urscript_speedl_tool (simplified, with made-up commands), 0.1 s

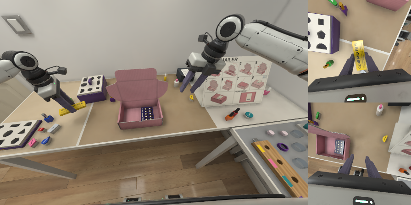R 161 319 385, -22 97 11, 97 21 12, 46. L -435 415 354, 6 100 5, 54 1 -84, 40. Base. Head -3 47. Camera 1320, 0 73 68, 100 0 0

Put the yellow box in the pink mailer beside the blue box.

right: speedl(in_tool([0.000, 0.000, 0.000, 0.00, 0.00, 0.00]), a=5)
right: rq_move(163)
left: speedl(in_tool([0.152, 0.192, -0.047, 0.01, 0.00, -0.85]), a=5)
left: rq_move(196)
set_base([0.000, 0.000, 0.00])
set_head([0.00, 0.00])
